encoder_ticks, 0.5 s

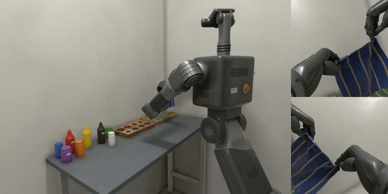R joints 58 47 -39 94 84 -42 -32, 606 -187 348, 59 29 -76, 40 71 58, 0, tips 10 50 122, 22 45 124, 0 54 128, -13 47 122, -28 49 110. L joints 49 10 -65 106 -29 -82 85, 549 -40 278, 75 -19 -63, -66 -26 -71, 0, tips 15 -53 119, 21 -58 126, 3 -52 124, -13 -49 122, -27 -51 109. Torso joints 391. Base. Camera -572 827 448, 84 -53 -16, -54 -84 -3
2711,2585,1605,3117,3001,1565,1681,0,10,50,122,22,45,124,0,54,128,-13,47,122,-28,49,110,2608,2159,1312,3254,1718,1114,3014,0,15,-53,119,21,-58,126,3,-52,124,-13,-49,122,-27,-51,109,391,0,0,2048

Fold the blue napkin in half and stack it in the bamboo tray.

2711,2584,1588,3115,2870,1563,1897,0,20,76,106,18,30,116,5,39,120,-13,47,122,-28,50,110,2677,2138,1346,3228,1881,1079,2864,0,19,-70,109,19,-38,118,4,-46,121,-13,-49,122,-27,-51,109,391,0,0,2048
